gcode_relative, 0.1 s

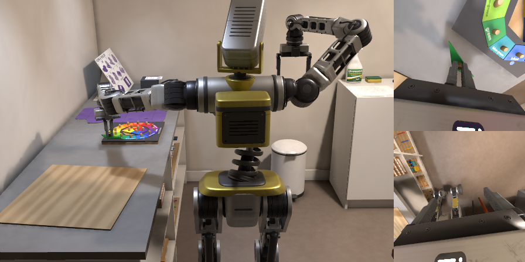R 394 -249 355, 0 0 -100, 0 -100 0, 110. L 458 566 77, -5 -2 -100, 33 -94 0, 11. Base. Camera -1459 113 794, 94 2 -35, 2 -100 -3

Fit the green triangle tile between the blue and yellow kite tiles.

T2 G91 G1 X0.0 Y0.0 Z0.0 A0.0 B0.0 C0.0 S0.0
M100 (base) 2.9 0.0 -0.2
